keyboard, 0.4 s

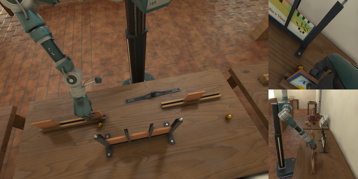R -250 679 245, -1 100 1, 19 1 -98, 4, tips 15 36 124, 23 55 126, 6 55 125, -9 40 63, -21 39 56. Base. Camera 775, -3 87 50, 100 3 0

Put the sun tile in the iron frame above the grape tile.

> r63 x4 ring 0 0 -3 little 0 1 -3
